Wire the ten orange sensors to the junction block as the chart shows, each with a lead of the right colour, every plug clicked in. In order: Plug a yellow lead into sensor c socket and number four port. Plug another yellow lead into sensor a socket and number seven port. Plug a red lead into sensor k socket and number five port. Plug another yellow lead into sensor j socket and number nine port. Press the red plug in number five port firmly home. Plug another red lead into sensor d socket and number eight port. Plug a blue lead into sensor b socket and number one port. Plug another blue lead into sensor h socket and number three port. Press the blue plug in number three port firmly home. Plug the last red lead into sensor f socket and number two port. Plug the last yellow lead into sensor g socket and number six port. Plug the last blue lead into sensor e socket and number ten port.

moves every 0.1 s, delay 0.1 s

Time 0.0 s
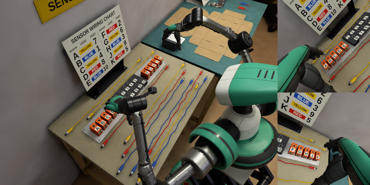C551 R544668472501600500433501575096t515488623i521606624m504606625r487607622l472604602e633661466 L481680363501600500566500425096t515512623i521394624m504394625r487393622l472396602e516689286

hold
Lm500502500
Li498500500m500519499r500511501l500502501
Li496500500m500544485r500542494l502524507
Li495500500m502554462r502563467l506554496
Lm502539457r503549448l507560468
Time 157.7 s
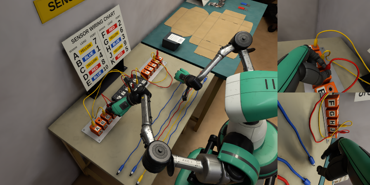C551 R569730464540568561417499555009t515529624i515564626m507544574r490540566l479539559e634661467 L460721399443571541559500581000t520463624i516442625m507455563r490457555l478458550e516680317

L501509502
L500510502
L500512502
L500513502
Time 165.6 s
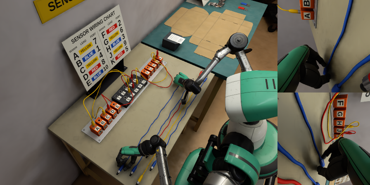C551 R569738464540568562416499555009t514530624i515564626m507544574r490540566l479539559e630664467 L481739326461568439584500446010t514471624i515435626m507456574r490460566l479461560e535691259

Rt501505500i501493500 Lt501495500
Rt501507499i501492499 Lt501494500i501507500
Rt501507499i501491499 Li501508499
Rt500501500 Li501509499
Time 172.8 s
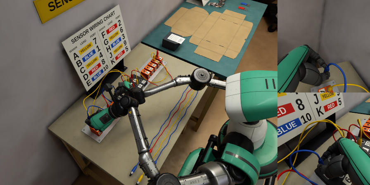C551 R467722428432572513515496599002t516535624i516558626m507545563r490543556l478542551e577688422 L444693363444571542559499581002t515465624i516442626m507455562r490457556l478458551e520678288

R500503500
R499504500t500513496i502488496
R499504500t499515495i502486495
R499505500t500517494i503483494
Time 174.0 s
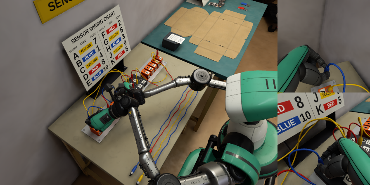C551 R467723428432572513515496599000t516536624i516558626m507545562r490543556l478542551e577689422 L445693363444571542559499581002t515465624i516442626m507455562r490457556l478458551e520678287

R499507498500500499500
R499508499
R499508499
R499509499
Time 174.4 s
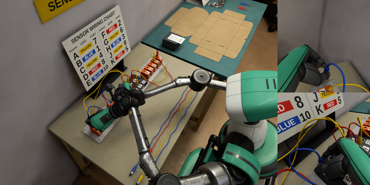C551 R467724428432572514515495599000t517537624i516558626m507545563r490543556l478542551e577689421 L445693363444571542559499581002t515465624i516442626m507455562r490457556l478458551e520678287

R498510499
R498511499
R498511499
R499509499t502528487i506469484
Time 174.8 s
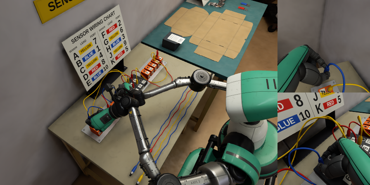C551 R467725428432572514515495599000t517537623i517558626m507545562r490543556l478542551e577689421 L445693363444571542559499581002t515465624i516442626m507455562r490457556l478458551e520678287

R498510499
R498511499
R498512499 Lt503489497
R498514499499500499500
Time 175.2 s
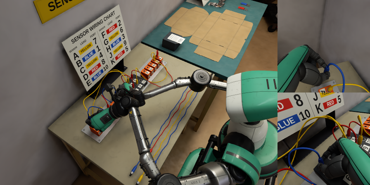C551 R467725428431571514515495599000t517536624i516558626m507545562r490543556l478542551e577690421 L445693363444571542559499581002t515465624i516442626m507455562r490457556l478458551e520678287

hold
R498514499
hold
R498509500
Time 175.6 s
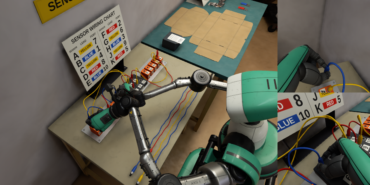C551 R467725428431571514515495599000t518536624i516558626m507545562r490543556l478542551e577690421 L445693363444571542559499581002t516465624i516441626m507455562r490457556l478458551e520678287

R498503500e499504500
R498500500
R499497500
R499497500
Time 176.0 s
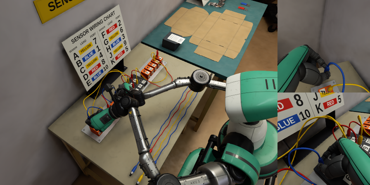C551 R467725428432572514515496599000t517536624i516558626m507545562r490543556l478542551e577690422 L445693363444571542559499581002t516465624i516441626m507455562r490457556l478458551e520678288

hold
hold
hold
R501500500t502522491i505476489 Lt501490497
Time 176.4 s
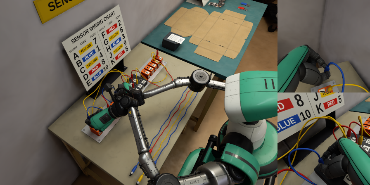C551 R467724428432572514515496599000t516536624i516558626m507545562r490543556l478542551e577690421 L444693363444571542559499581002t516465624i516441626m507455562r490457556l478458551e520678287

R501501500t500508498i501491498
Rt500499500i500501500
Rt500499500i500501500
R500501500t500499499i500501499
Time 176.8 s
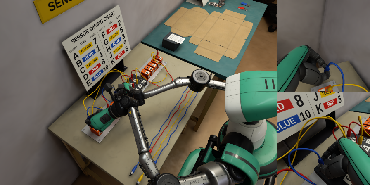C551 R467724428432572514515496599003t516534624i515560626m507545562r490543556l478542551e577690422 L445693363444571542559499581002t516465624i516441626m507455562r490457556l478458551e520678287

R501499500t500498499i500502499
R507492498t500495500i500505500m500500502r500499501l500499501
R514484497t499495501i499505500r500499502l501498503
R520473497t499497501i499502500m500499507r500498506l501498505
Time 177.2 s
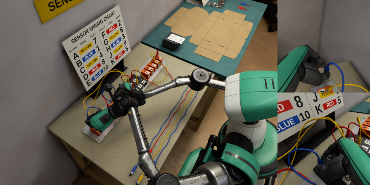C551 R470722427432572514515496599010t516530624i515565626m507545564r490542557l478540552e578688425 L444693363444571542559499581002t516465624i516441626m507455562r490457556l478458551e520678288

R522464496m500499504r500499504l500499504
R519454496500501499500m499499507r500497504
R516450498501500498500m499500505r500498504l500500502 L501500501
R519455502502497494500m500500505 L503501509
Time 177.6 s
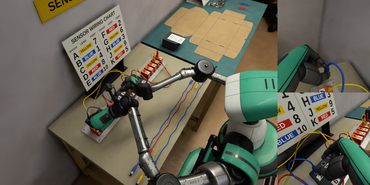C551 R477705426433573514516495599010t515529624i515565626m506543572r490539563l478539556e582678430 L445693364444571542559499581002t516465624i516441626m507455562r490457556l478458551e520678288

R524465506504494490500l501500502 L505503521e497496516
R527483510505493487500r500501501 L508506535e495494526
R528497512506492485500r500501501l500500502 L510511541e494495532
R528505513507491483500r500501501 L509524534e494503527
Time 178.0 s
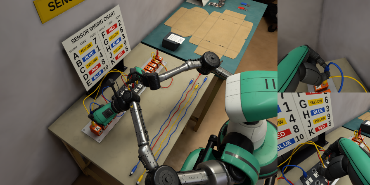C551 R488696429444582513505487599010t515529624i515565625m507543574r490540565l479539559e588671438 L447696375444571542559499581002t516465624i516441626m507455562r490457556l478458551e518676297

R527506513507491483500l500500501 L506535522e495510516
R527506512507491483500 L502537510e496513506
R527505511507491484500 L501531503t500490497e498509500
R528506511507491483500 L501525499
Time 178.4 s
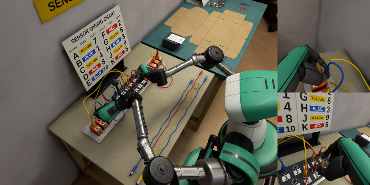C551 R500699434462591516488478597010t515529624i515565625m507543574r490540566l478539560e594669446 L449710381444571542559499581002t516465624i516441626m507455562r490457556l478458551e517680301

R528506512506492483500 L501518500
R527506512506492483500 L501511501
R527507512507491484500 L500504500
R527506512507491484500
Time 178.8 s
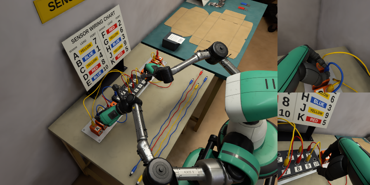C551 R511702440482596521470474592010t515529624i515565625m507543574r490540566l478539560e600667452 L449715381444571542559499581002t515465624i516441626m507455562r490457556l478458551e516682301

R527506511506491484500
R527506511506492483500
R528507511507491483500
R528507511507491483500e518489507
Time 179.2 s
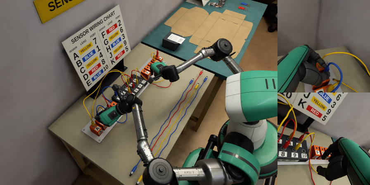C551 R523705445500596529453474584010t515529624i515565625m507543574r490540566l478539560e607665456 L449715381444571542559499581002t515465624i516441626m507455562r490457556l478458551e516682301

R528507511507491484500e517488505
R527507511507492484500
R527508511506492483500
R527508511506491483500e517490504
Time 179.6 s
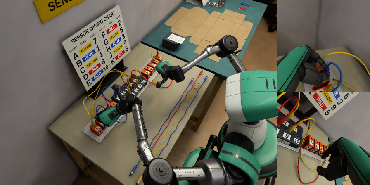C551 R535708449517590540438479575010t515529624i515565625m507543574r490540566l478539560e613662459 L449715381444571542559499581002t515465624i516441626m507455562r490457556l478458551e516682301

R528507512507491484500e519487502
R528506511507491484500
R528507510506492484500
R525507509505493485500
